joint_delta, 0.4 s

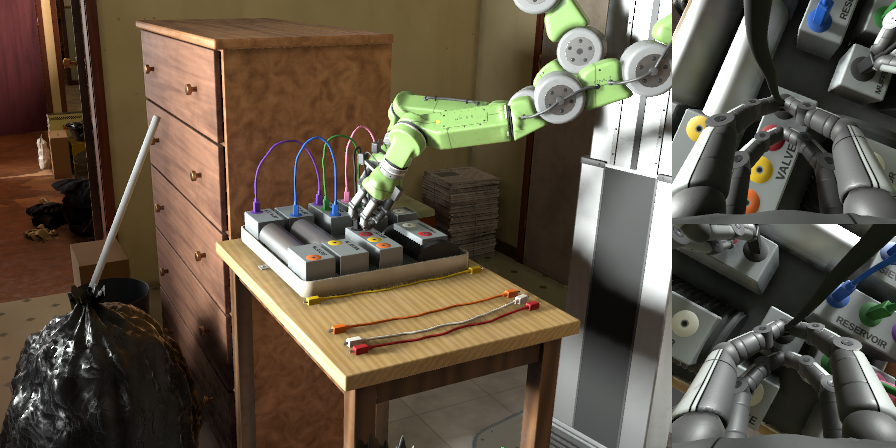R joints 59 -39 63 67 59 -100 39, 354 -424 106, 49 12 -86, 33 -94 6, 1, tips 20 -5 145, 18 11 146, -18 5 145, -18 -5 145. L joints -49 32 24 22 34 -62 69, 457 -333 107, 11 -49 -86, -98 -18 -2, 1, tips 19 6 145, 18 -11 145, -18 -5 147, -18 5 147. Torso joints 814. Base. Camera 1470 955 636, -56 -77 -31, -81 59 0

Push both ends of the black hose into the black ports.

R489488528501500461542499t499517491i500473487m500477487r500523487 L498480541501502452532499t499484492i500526487m500527484r500473484 T498 B500500500
